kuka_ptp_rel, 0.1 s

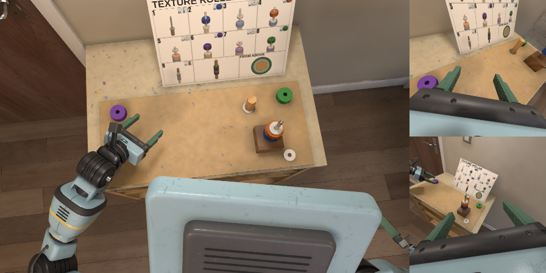R joints 140 121 -25 144 -53 79 3, 238 -360 406, 90 15 -42, 33 -85 41, 110. L joints 85 37 -44 108 -114 60 -1, 606 85 132, 49 -67 -55, -81 -59 -1, 75. Torso joints 306. Base. Camera 312 7 1030, 23 -7 -97, -33 -95 0

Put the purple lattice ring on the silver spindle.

L: PTP_REL {A1 -1.43, A2 1.64, A3 1.03, A4 -0.89, A5 -0.68, A6 -1.80, A7 -0.38}
